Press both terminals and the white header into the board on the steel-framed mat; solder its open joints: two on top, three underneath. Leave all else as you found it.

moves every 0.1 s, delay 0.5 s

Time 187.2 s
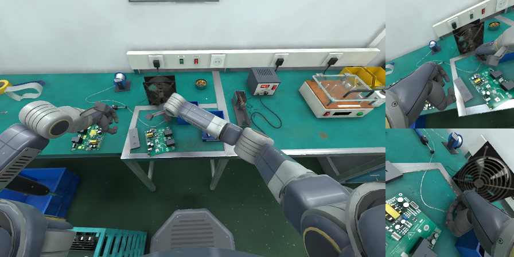C554 R465651374500600501452499588000t518541607i519553608m506543574r490540566l479539559e545601308 L426614338525597506521500402006t517468606i518437608m507456574r490460566l479461560e374581246 E498554

Rm500500497r500500497l500500498
Rm500500497l500501498
Rm500500497r500501498
Rm500501498l500501498
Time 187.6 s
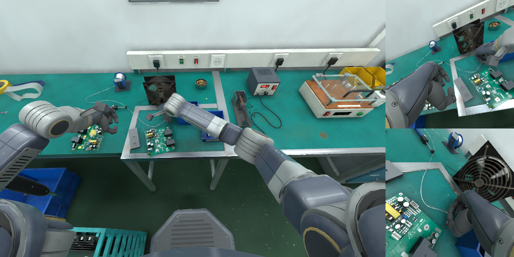C554 R465651374500600501452499588000t518541606i519552607m506543571r490540563l479539557e545601308 L426614338525597506521500402006t517468606i518437608m507456574r490460566l479461560e374580246 E498554

Rr500501499
Rm500501499r500501499l500501499
R502499498e500496503
R502495498r499501499
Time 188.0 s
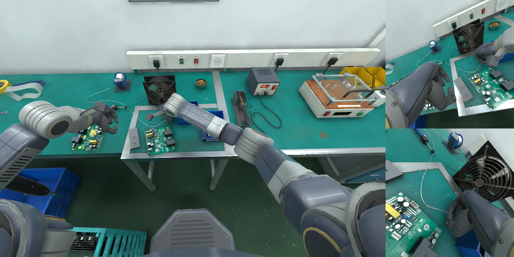C554 R465651374500600501452499588000t518541606i519552607m507543567r490540560l479540554e545601308 L426614338525597506521500402006t517468606i518437608m507456574r490460566l479461560e374580246 E498554

R501493499r499501499
R501492499
R501491499
R501491500
R501492500
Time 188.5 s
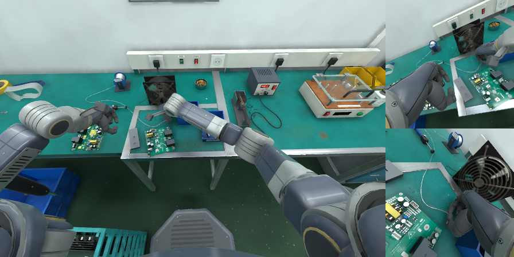C554 R465651374500600500452500588000t517541606i519552607m507545565r490541558l478541552e545601309 L426614338525597506521500402006t517468606i518437608m507456574r490460566l479461560e374581246 E498554

R501493499
R501495499t500502499i500498499
Rm500500502r500500501l501499501
Rt500501499i500499499r500500502l501499502
